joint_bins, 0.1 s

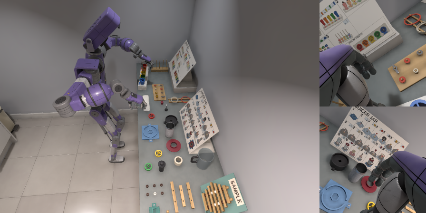R joints 92 112 -69 134 -92 66 -154, 291 -390 1192, 0 1 -100, 100 0 0, 56, tips 15 11 124, 24 82 125, 6 82 126, -10 40 66. L joints 39 68 -37 135 43 -80 57, 380 240 1060, 0 0 -100, -100 -2 0, 59, tips 15 -10 124, 23 -84 125, 6 -84 125, -10 -40 66. Torso joints 539. Base. Camera 320 -1226 2070, 9 69 -72, 99 -9 4

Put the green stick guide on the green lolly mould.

128 128 128 127 128 127 127 148 128 128 128 128 128 128 128 128 128 128 128 128 128 127 128 128 128 127 128 157 128 128 128 128 128 128 128 128 128 128 128 128 128 128 127 128
